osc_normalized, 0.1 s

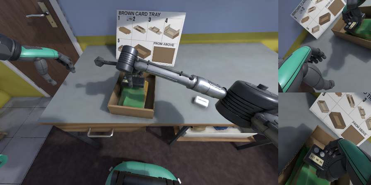R 527 105 854, 1 2 -100, 100 1 1, 50, tips 16 15 125, 21 80 125, 4 80 125, -12 80 121, -28 79 109. L 431 362 955, 0 0 -100, -93 38 0, 67, tips 15 -6 125, 21 -88 126, 4 -88 125, -13 -88 121, -27 -90 109. Base. Head 8 40. Camera 170 12 1222, 61 11 -78, 13 -99 -3

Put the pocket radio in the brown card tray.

[0.004, 0.002, -0.019, 0.000, 0.000, 0.000, 0.26, 0.000, 0.000, 0.000, 0.000, 0.000, 0.000, 0.000, 0.000, 0.000, 0.000, 0.000, 0.000, 0.000, 0.000, 0.000, 0.000, 0.000, 0.000, 0.000, 0.000, 0.000, -0.40, 0.000, 0.000, 0.000, 0.000, 0.000, 0.000, 0.000, 0.000, 0.000, 0.000, 0.000, 0.000, 0.000, 0.000, 0.000, 0.000, 0.000, 0.000, 0.000, 0.000]
